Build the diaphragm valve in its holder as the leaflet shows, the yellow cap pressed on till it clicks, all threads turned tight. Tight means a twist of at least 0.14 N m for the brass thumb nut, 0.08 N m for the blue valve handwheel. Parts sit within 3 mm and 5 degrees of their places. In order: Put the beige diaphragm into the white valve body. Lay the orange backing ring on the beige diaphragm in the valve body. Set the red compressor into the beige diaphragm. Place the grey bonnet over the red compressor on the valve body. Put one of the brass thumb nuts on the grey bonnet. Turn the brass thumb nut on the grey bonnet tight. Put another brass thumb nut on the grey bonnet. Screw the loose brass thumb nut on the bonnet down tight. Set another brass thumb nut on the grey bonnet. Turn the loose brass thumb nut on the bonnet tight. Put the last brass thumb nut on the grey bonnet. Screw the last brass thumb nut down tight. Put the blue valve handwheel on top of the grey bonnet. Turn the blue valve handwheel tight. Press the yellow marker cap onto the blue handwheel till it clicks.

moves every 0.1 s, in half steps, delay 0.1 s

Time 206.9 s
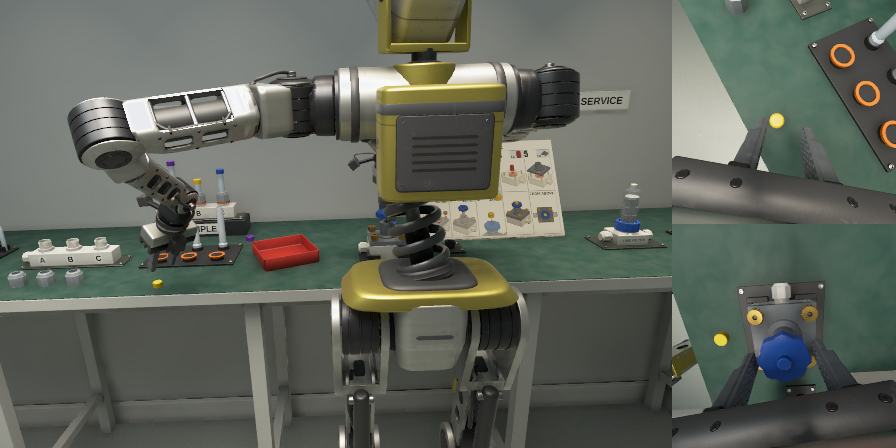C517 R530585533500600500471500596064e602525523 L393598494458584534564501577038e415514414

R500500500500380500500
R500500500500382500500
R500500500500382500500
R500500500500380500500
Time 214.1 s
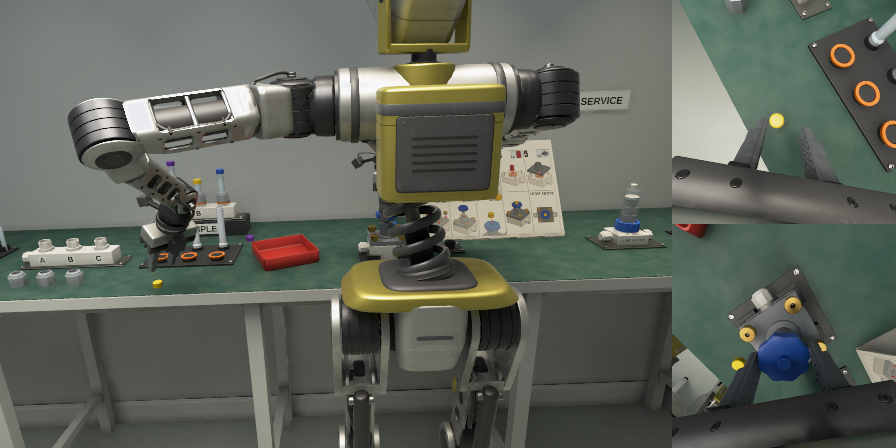C517 R530585533500600500542500591054e601528522 L393598494458584534564501577038e415514414

R500500500500610500500
R500500500500610500500
R500500500500610500500
R500500500500610500500
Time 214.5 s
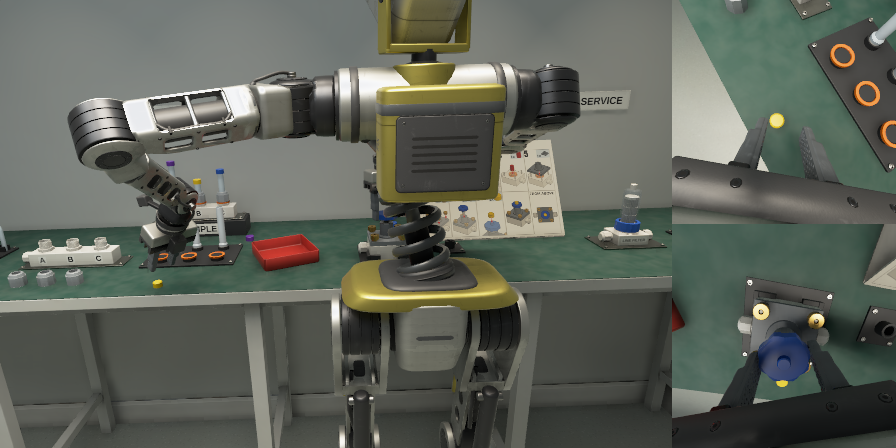C517 R530585533500600500595500531054e601532521 L393598494458584534564501577038e415514414

R500500500502612501500e497528491
R500500500502612501500
R500500500500612500500
R500500500500606500500
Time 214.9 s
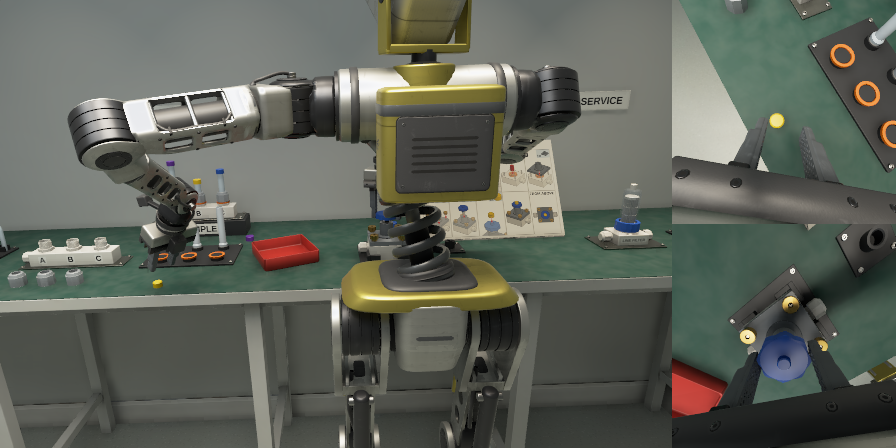C517 R530585533500600500587500451055e601537519 L393598494458584534564500577038e416515414

R501502502500568500500
R498502499499526502507
hold
R498500499500504500500
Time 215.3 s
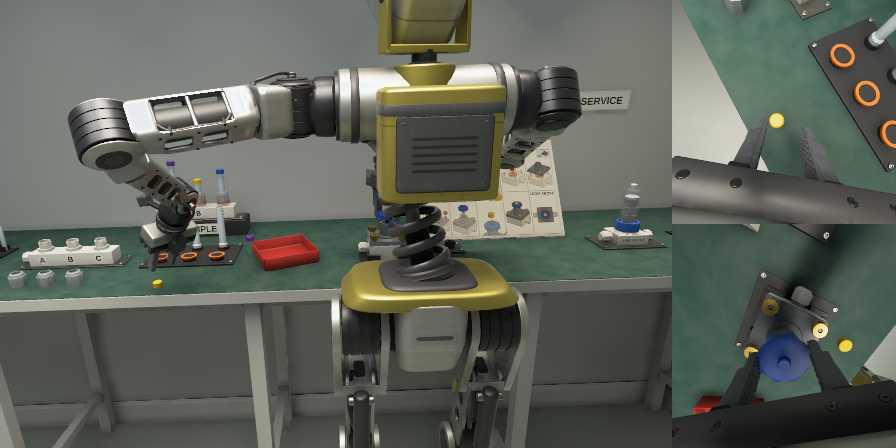C517 R530585533500600500562500421055e600540518 L393598494458584534564501577038e416515414

hold
hold
R498500499500544500500
R498500499500580500500
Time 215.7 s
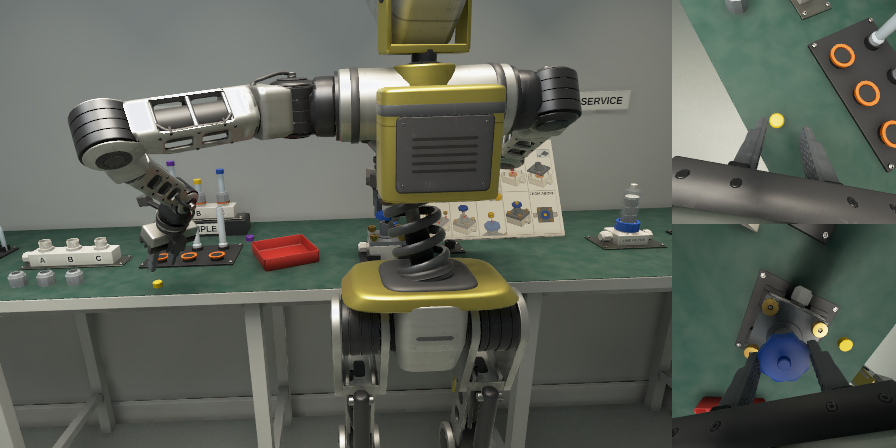C517 R530585533500600500559500419055e600540518 L393598494458584534564501577038e416515414

R500502500499562502500
hold
R501500502500506500500
hold
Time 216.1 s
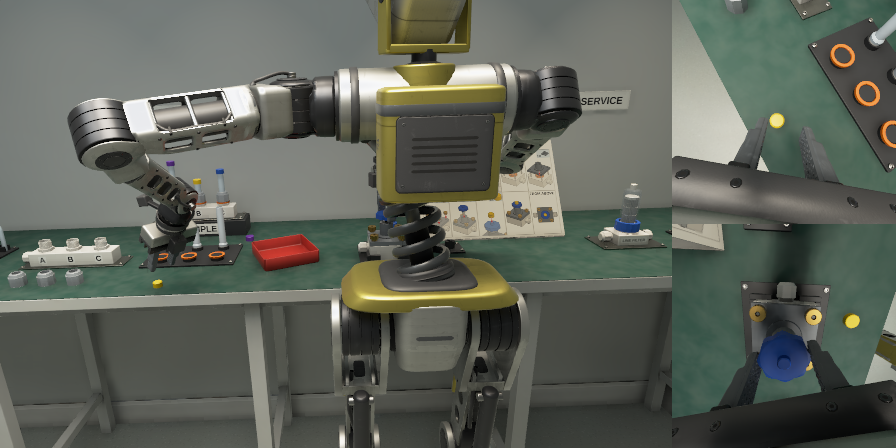C517 R530585533500600500528500404054e599543517 L393598494458584534564501577038e416515414

R499500502500502500510 L498502501
L489514503502498499500
L481528507503496497500
L479538506503494497500
